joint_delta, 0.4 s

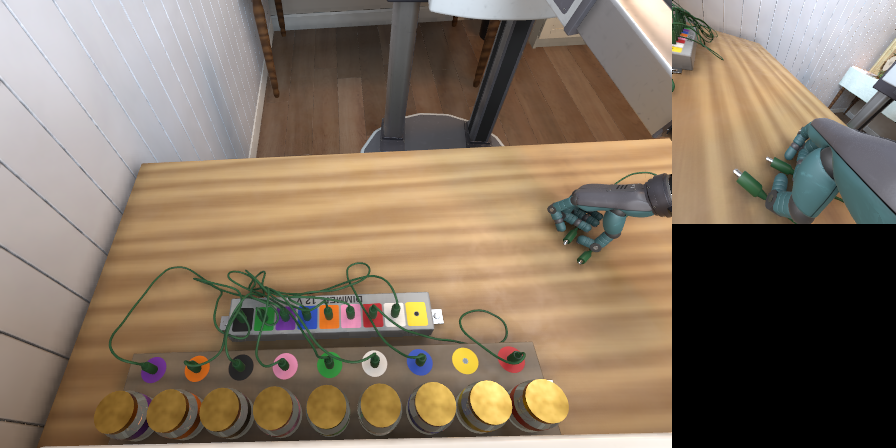R joints -22 78 209 -31 -104 156, 661 123 -3, 23 -19 -95, -62 -78 0, 7, tips 17 29 104, 18 66 105, 6 36 86, -8 31 78, -18 32 70. Torso joints 609. Base. Camera 1053 -218 582, -55 -11 -83, -12 99 -5

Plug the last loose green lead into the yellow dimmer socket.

R500499500500500500494t500504500i500495500m500500500r500500499l501500500 B500500500
